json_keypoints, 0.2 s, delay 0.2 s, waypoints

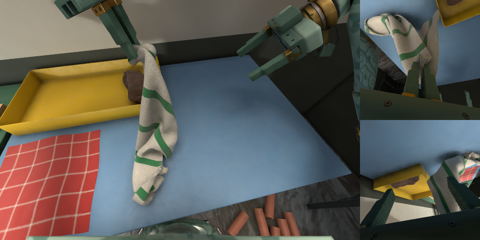R 530 -172 993, -3 69 -72, -100 -4 0, 90. L 464 87 1064, -13 -34 -93, 90 -44 3, 6. Base. Camera 211 0 1203, 57 0 -82, 0 -100 0
{"right": {"points": [533.9, -255.6, 1079.8, 585.4, -170.3, 993.2, 475.6, -174.5, 993.6]}, "left": {"points": [480.1, 127.7, 1175.7, 475.6, 81.1, 1064.5, 452.4, 92.4, 1063.7]}, "base": [0.0, 0.0, 0.000]}

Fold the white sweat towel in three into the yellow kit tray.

{"right": {"points": [533.7, -256.0, 1073.4, 584.9, -165.9, 991.7, 475.1, -170.1, 992.0]}, "left": {"points": [485.2, 116.9, 1203.2, 478.8, 53.9, 1100.6, 456.8, 63.8, 1098.7]}, "base": [0.1, -0.2, 0.000]}
